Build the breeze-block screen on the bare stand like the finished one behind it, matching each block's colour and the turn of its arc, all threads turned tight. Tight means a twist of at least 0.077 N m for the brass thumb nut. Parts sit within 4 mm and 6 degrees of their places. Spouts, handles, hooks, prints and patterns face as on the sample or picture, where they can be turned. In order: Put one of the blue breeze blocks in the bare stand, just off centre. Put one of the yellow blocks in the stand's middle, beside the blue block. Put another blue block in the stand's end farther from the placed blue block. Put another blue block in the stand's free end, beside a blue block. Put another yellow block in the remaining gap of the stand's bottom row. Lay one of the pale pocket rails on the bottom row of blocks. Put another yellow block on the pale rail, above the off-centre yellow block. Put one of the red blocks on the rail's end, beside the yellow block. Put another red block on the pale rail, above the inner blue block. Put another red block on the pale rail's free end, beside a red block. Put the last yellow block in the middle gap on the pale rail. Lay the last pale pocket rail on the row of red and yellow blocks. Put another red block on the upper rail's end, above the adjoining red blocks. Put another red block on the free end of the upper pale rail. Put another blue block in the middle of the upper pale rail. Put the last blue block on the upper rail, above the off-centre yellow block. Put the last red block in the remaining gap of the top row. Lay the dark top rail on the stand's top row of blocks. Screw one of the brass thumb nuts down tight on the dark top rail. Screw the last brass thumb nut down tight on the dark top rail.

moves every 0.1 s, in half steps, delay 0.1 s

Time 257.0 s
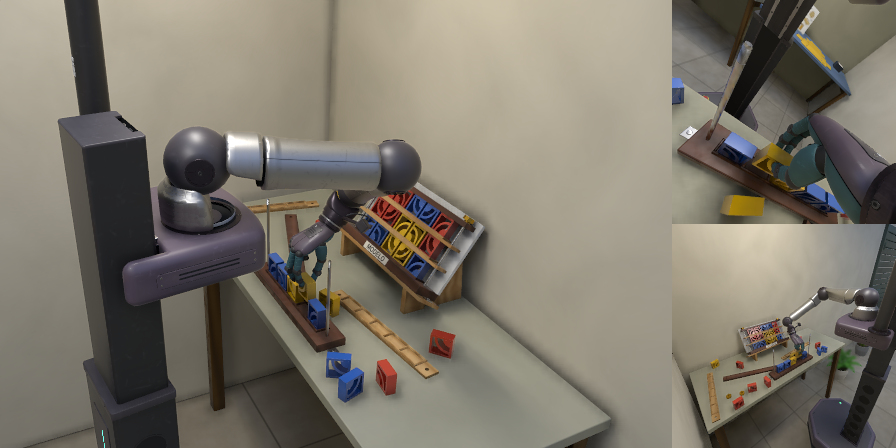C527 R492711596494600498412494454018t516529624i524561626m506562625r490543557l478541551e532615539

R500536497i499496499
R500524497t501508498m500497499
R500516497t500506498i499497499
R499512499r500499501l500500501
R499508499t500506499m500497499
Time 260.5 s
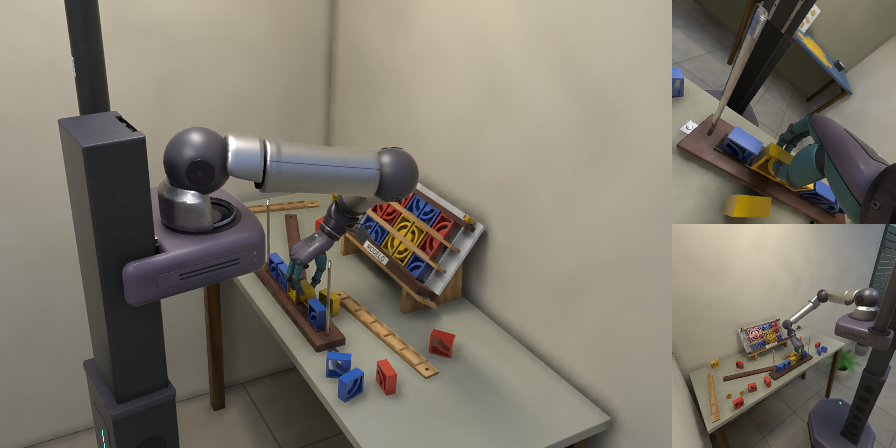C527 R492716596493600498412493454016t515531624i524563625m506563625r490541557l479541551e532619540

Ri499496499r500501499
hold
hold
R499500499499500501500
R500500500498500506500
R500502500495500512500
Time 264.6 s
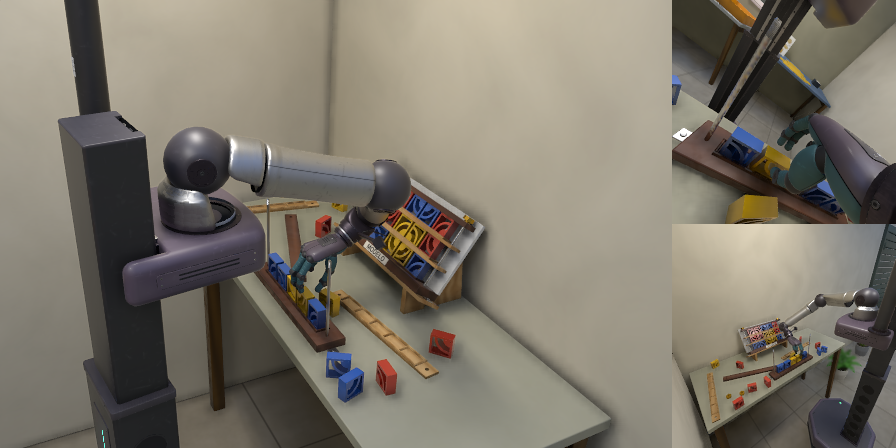C527 R494715596473596488414471458034t515522624i523571625m506571625r490540566l479540559e529626544

R506492500
hold
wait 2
Rt500499501i500502501
Rt500492502i499510502m499492496
Rt500480502i496522502m499476477
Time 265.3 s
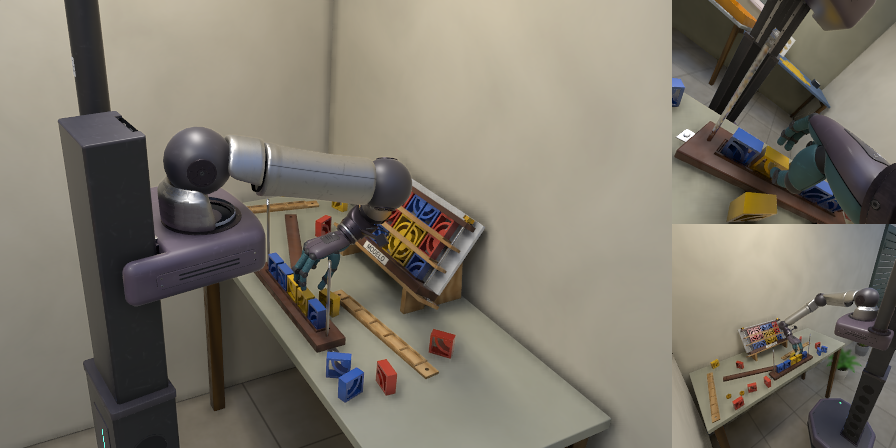C527 R496714596473596488414471458036t515521625i523573626m506571625r490540566l479540559e529625544

Rt500472499i494527499m499475462
Rt500474497i494523496m502484461
Ri495513497m502495476
Rm500498490
Rm500499494
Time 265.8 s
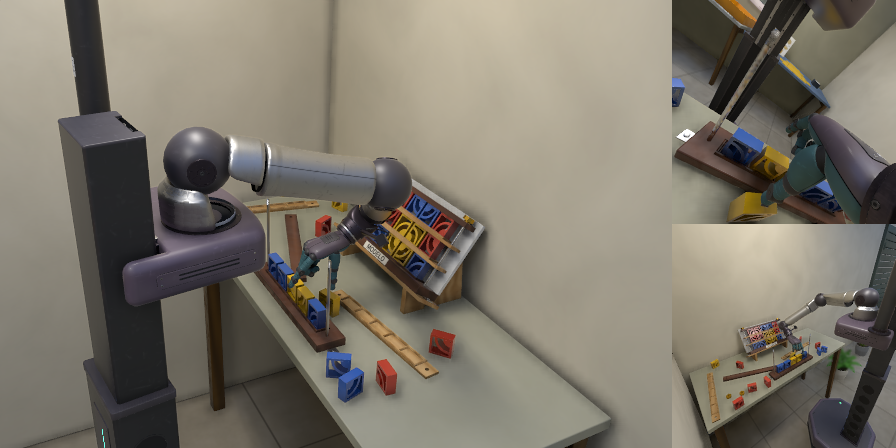C527 R496714596473596488414471458070t515489623i516605624m506544580r490540566l479540559e529625544

Rm500500495
R505498497501498499500t501511501i500489501
R512498495501498496500i500488501
R532500488505496491500t500513500i500487499e505494491
R554504481506494487500t500510496i500488490e507488483
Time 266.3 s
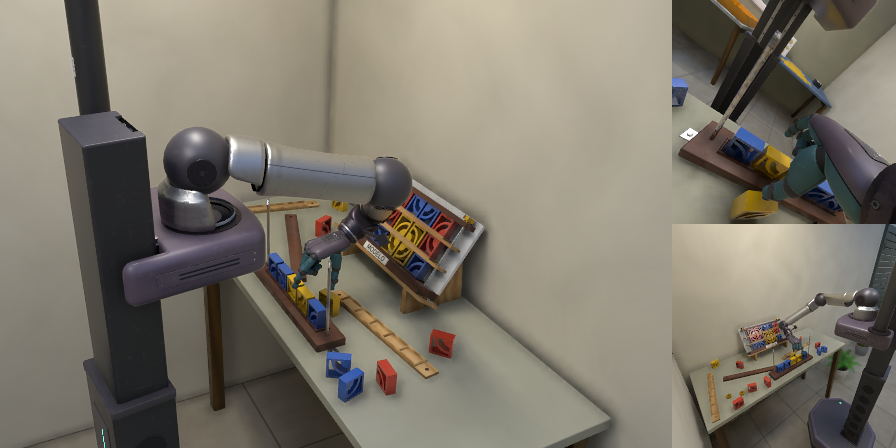C527 R497714596474596488414472457055t516498624i515593625m506544574r490540566l479540559e530625544

R579512474509492484500t500511490i501487483e509488478
R600524468509492484500t501512484i501490485e507492480
R613536466509492484500i500498492e503500484
R616544466509492484500t500504492i500499498e501510490
R611552468507492483500t499501499i500499499
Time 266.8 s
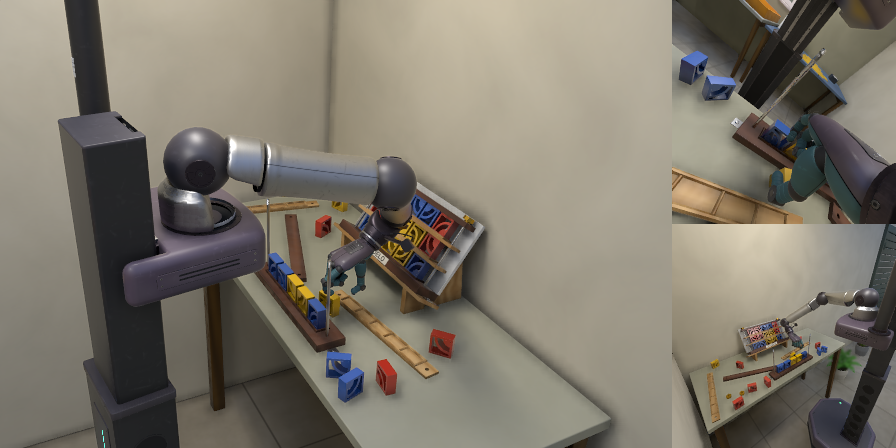C527 R515719591485599493414484451031t516515609i516578608m506544574r490540566l479540559e531623540

R603558468509492481500t499504500i500495498m500500497r500500498l500500498
R588560473510492482500t500501500i500499500m500499500r499500500l500499500
R564556479509492484500t500500498i500501500m500500501r500500501
R539544486508494488500l500500501
R517526493505496491500
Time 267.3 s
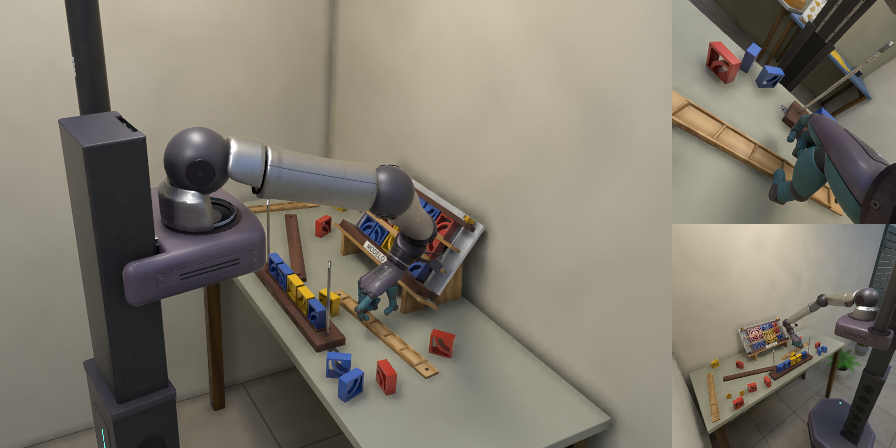C527 R535731585497600498416497446029t516516607i516577607m506543574r490540566l479539559e530627539

R504512496
hold
R499500499
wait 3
R499506499
R499512499
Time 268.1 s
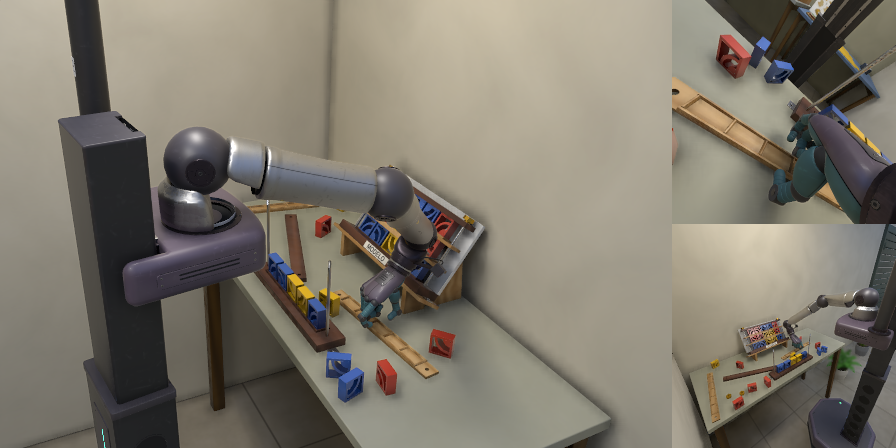C527 R536733585500600500417500445029t516516607i516577607m506544575r490540566l479539559e530628539

R499524499
R499530499t501505499i501495500
R499530499
R497522500t501505500
R499512499t500503500i500495500
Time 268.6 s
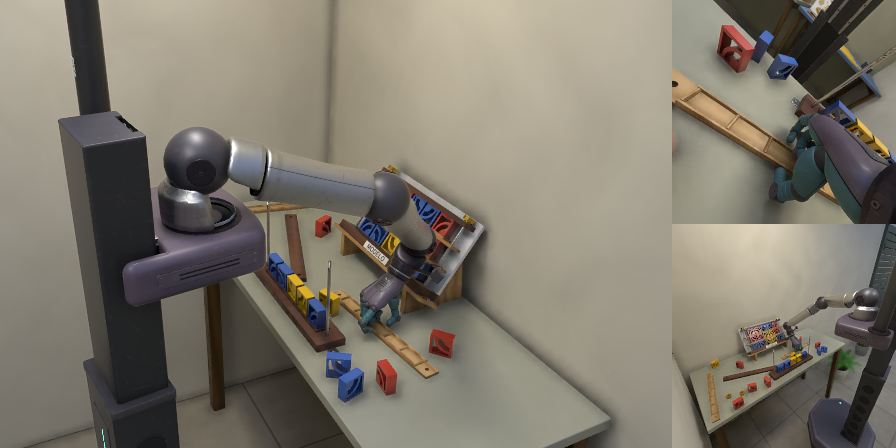C527 R536738585500600500417500445024t516520606i517574607m506544575r490540566l479539559e529632541

R499506499i500495500
Rt500497500i500498500
Rt500499500m500500499r500500499
Rt500503499i500497499m500500497r500500497l500500498
Rt500506499i500496499l501500497
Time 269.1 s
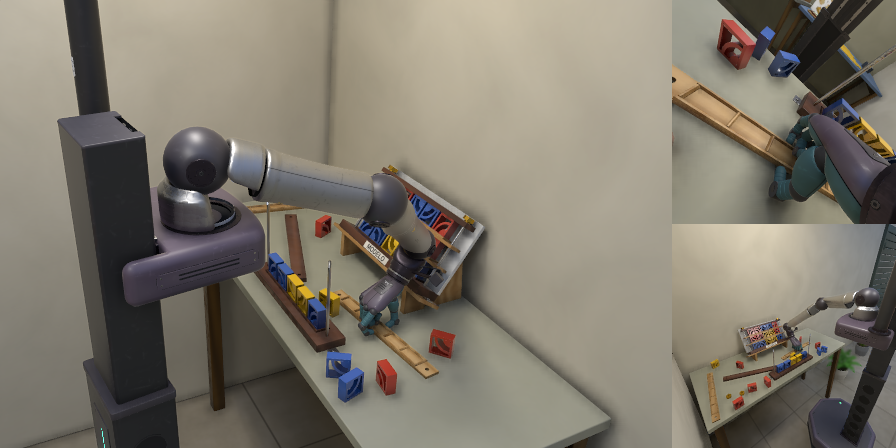C527 R536739585500600500417500445022t517520606i517571607m506544574r490540566l479539559e528633542

Rm500500497r500500497
Rt501505499i501494499m500500497r500500497l501501497
R499496499m500500497r500500497
R499486499m500500497r500500497l500500498
R494466500500502500500t500505499m500500497r500500497l500500498e510482485
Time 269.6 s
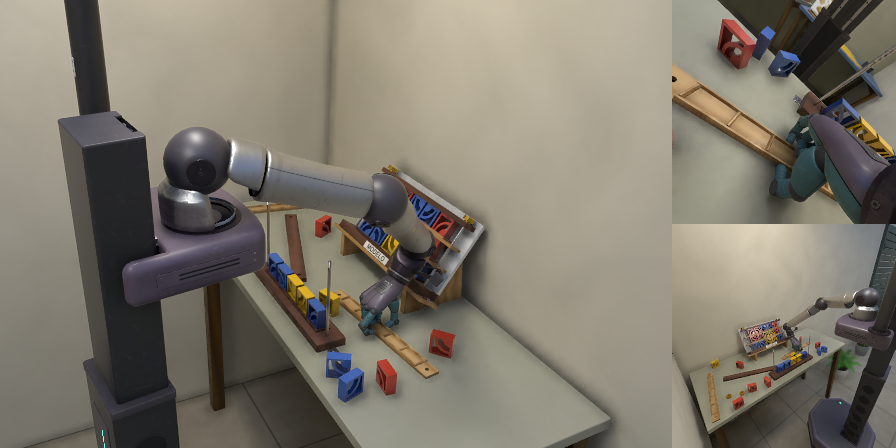C527 R536739585500600500417500445020t517522606i517571607m506544569r490540561l479540555e528633542

R490440505e516464479
R477416514500504500500m500500497r500501497l500501498
R459398528500506500500
R441388536500508500500m500500497l500501498
R427386540500508500500m500501498r499501499e514430491
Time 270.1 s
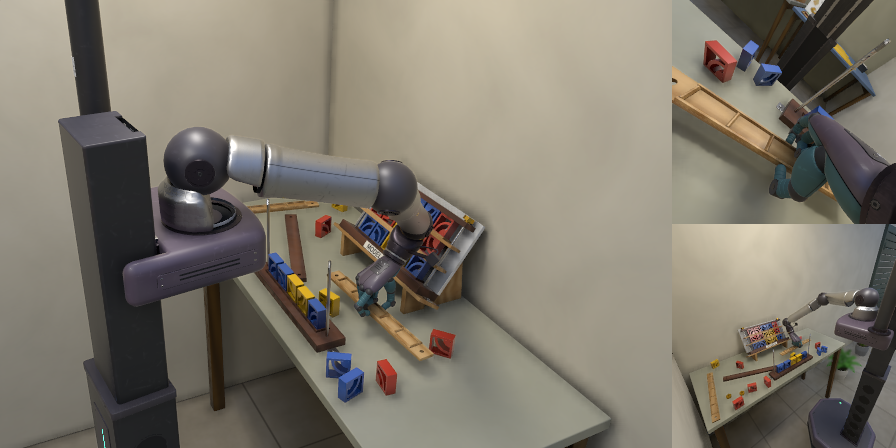C527 R532725588500600500415500447020t517522606i517570607m506544565r490541557l479541552e531624538

R420388536500506500500
R417390533
R416388532m500500499r500501499
R413388532499502501500e499438504
R413390532
